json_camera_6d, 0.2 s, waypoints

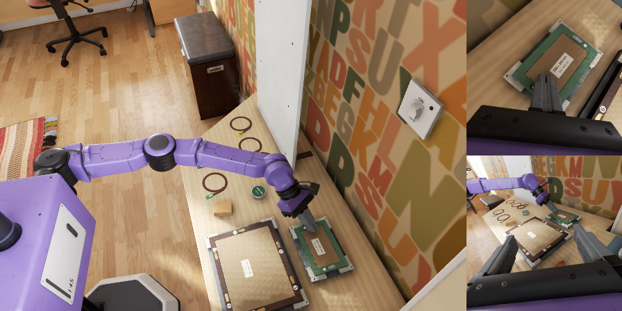R 1 389 633, 41 -57 71, 91 21 -36, 94. L 231 209 971, 53 81 24, -69 58 -44, 1. Camera 931, -8 -65 -75
{"right": {"position": [0.001, 0.389, 0.633], "rotation": [-0.050, -0.797, -0.602, 0.911, 0.211, -0.355], "gripper": 0.094}, "left": {"position": [0.231, 0.209, 0.971], "rotation": [0.497, -0.064, -0.865, -0.690, 0.576, -0.439], "gripper": 0.001}}

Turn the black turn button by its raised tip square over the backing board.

{"right": {"position": [0.001, 0.389, 0.633], "rotation": [-0.050, -0.797, -0.602, 0.911, 0.211, -0.355], "gripper": 0.094}, "left": {"position": [0.234, 0.209, 0.969], "rotation": [0.592, -0.161, -0.790, -0.529, 0.662, -0.531], "gripper": 0.000}}
